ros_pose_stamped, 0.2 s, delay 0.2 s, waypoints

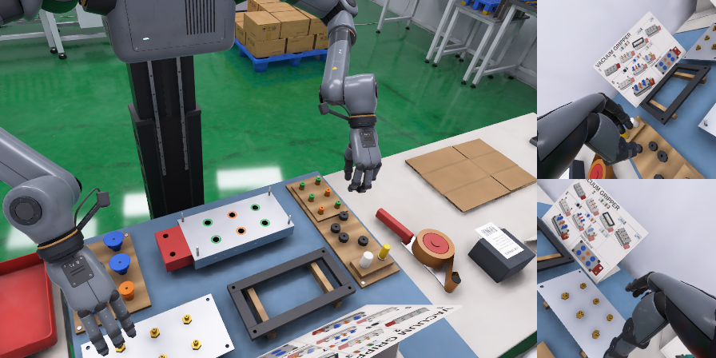R 557 -286 193, 0 1 -100, 97 25 0, 96, tips 17 -13 122, 29 106 123, 6 107 125, -18 107 121. L 469 310 212, 0 0 -100, -97 25 0, 23, tips 17 -26 123, 25 -64 125, 6 -66 124, -13 -40 66. Base. Camera 937 -230 821, -62 39 -68, 46 88 9
right_pose: {position: {x: 0.5572, y: -0.2855, z: 0.1927}, orientation: {x: -0.613, y: -0.790, z: -0.003, w: 0.001}}
right_gripper: {position: 0.0960}
right_thumb: {thumb_x: 0.0169, thumb_y: -0.0127, thumb_z: 0.1219}
right_index: {index_x: 0.0291, index_y: 0.1060, index_z: 0.1235}
right_middle: {middle_x: 0.0056, middle_y: 0.1071, middle_z: 0.1246}
right_ring: {ring_x: -0.0180, ring_y: 0.1069, ring_z: 0.1210}
left_pose: {position: {x: 0.4695, y: 0.3098, z: 0.2117}, orientation: {x: -0.613, y: 0.790, z: -0.001, w: 0.002}}
left_gripper: {position: 0.0227}
left_thumb: {thumb_x: 0.0172, thumb_y: -0.0260, thumb_z: 0.1233}
left_index: {index_x: 0.0251, index_y: -0.0642, index_z: 0.1245}
left_middle: {middle_x: 0.0056, middle_y: -0.0662, middle_z: 0.1243}
left_ring: {ring_x: -0.0131, ring_y: -0.0399, ring_z: 0.0664}
base: {forward: 0.0000, left: 0.0000, turn_left: 0.000}

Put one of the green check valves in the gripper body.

right_pose: {position: {x: 0.5571, y: -0.2856, z: 0.1932}, orientation: {x: -0.612, y: -0.791, z: -0.002, w: 0.000}}
right_thumb: {thumb_x: 0.0168, thumb_y: -0.0127, thumb_z: 0.1219}
right_index: {index_x: 0.0291, index_y: 0.1059, index_z: 0.1235}
right_middle: {middle_x: 0.0056, middle_y: 0.1070, middle_z: 0.1246}
right_ring: {ring_x: -0.0180, ring_y: 0.1068, ring_z: 0.1211}
left_pose: {position: {x: 0.3676, y: 0.3213, z: 0.1416}, orientation: {x: -0.595, y: 0.803, z: 0.000, w: 0.003}}
left_gripper: {position: 0.0212}
left_thumb: {thumb_x: 0.0171, thumb_y: -0.0277, thumb_z: 0.1234}
left_index: {index_x: 0.0251, index_y: -0.0655, index_z: 0.1246}
left_middle: {middle_x: 0.0056, middle_y: -0.0655, middle_z: 0.1245}
left_ring: {ring_x: -0.0131, ring_y: -0.0404, ring_z: 0.0666}
base: {forward: -0.0001, left: 0.0000, turn_left: 0.001}
